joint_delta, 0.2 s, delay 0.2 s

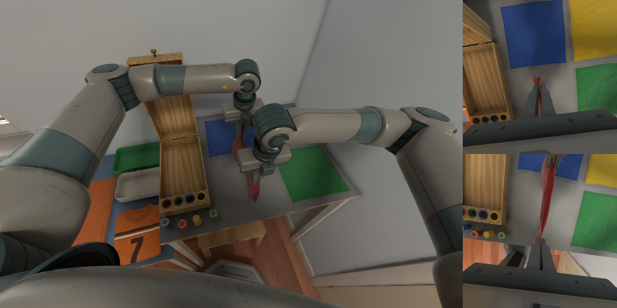R joints 78 19 -84 130 77 -98 86, 421 -16 177, 8 3 -100, 39 -92 0, 2. L joints 83 23 -87 102 -101 93 -78, 598 59 177, 8 3 -100, 39 -92 0, 8. Torso joints 905. Base. Head 10 52. Camera 131 13 676, 60 11 -79, 17 -98 0

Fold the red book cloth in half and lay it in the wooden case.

R500466512460502513492499 L511529497500506513471499 B500500500 E499500
